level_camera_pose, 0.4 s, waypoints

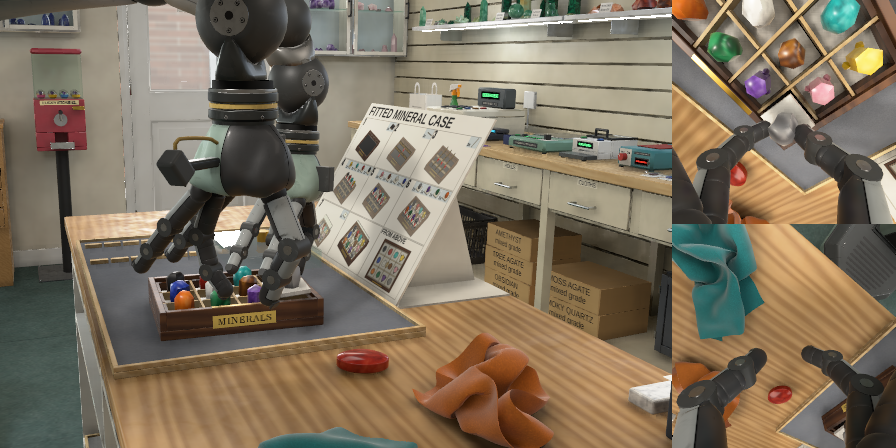R -79 199 660, 0 100 0, -88 0 48, 31, tips 0 -25 145, 23 103 129, 0 24 146, -23 103 129. L -56 261 957, -4 100 -7, 44 8 89, 18, tips 0 18 144, 23 -103 129, 0 -18 149, -23 -103 129. Base. Camera 345, 0 21 98, 100 -1 0
R480550415500600500412500548031t500500500i500500500m500500500r500500500 L486565489496600493544508589018t500500500i500500500m500500500r500500500 B500500500

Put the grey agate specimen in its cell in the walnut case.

R480550415500600500412500548032t500499500m500501501 L486568489496600493543508590004t500487495m500519493
